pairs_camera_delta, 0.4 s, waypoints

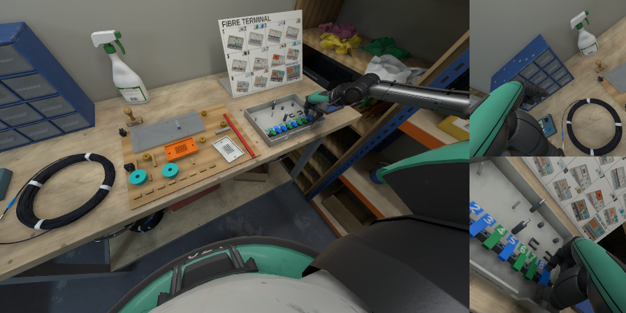R 311 -164 643, 13 48 87, -46 -75 48, 10, tips 15 30 124, 15 64 125, 7 45 63, -10 42 56, -22 42 51. L -463 -77 121, -1 57 82, 45 73 -50, 96, tips 15 12 123, 21 -106 124, 4 -106 125, -13 -107 122, -28 -104 102. Base. Head -18 52. Camera 1364, 2 -57 -82

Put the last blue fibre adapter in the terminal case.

R: position x=+1 y=+0 z=+3 rotation rx=-2.9 ry=-5.2 rz=+3.6 grip=-10 thumb thumb_x=+1 thumb_y=+14 thumb_z=-5 index index_x=+2 index_y=-15 index_z=-5 middle middle_x=+0 middle_y=+0 middle_z=+0 ring ring_x=+0 ring_y=+0 ring_z=+0 little little_x=+1 little_y=-1 little_z=+1 | L: position x=+0 y=+0 z=+0 rotation rx=+0.3 ry=+0.2 rz=+0.4 | base forward=+0 left=+0 turn_left=+0.0
